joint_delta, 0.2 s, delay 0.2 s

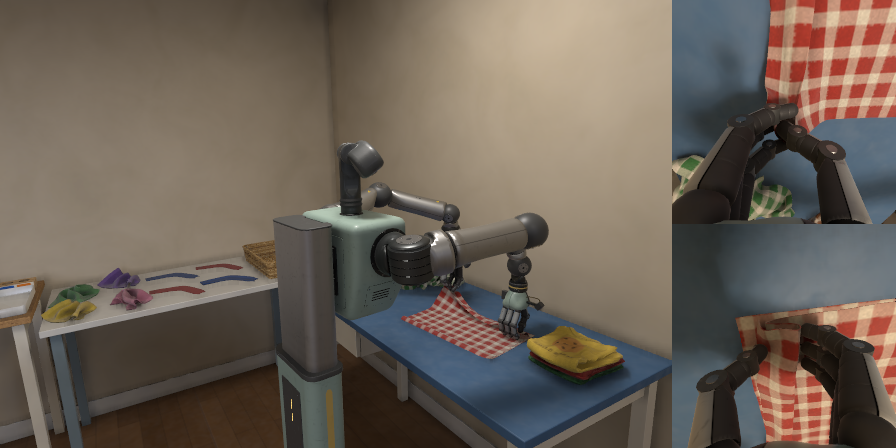R joints 99 19 -119 75 -68 16 -37, 607 -157 861, -4 -1 -100, -100 -5 4, 38, tips 0 -29 145, 23 27 147, 0 27 146, -23 27 147. L joints 105 20 -119 75 -70 20 142, 627 165 922, 0 0 -100, -100 4 0, 0, tips 0 0 141, 23 6 142, 0 -13 148, -23 3 142. Torso joints 722. Base. Camera -630 -1044 1559, 51 84 -21, 85 -53 -5

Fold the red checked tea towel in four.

R498495498489500504495494t500505499i500496499m500497500r500496499 Lt500486491i500500500m500520492r500502499 B500500500
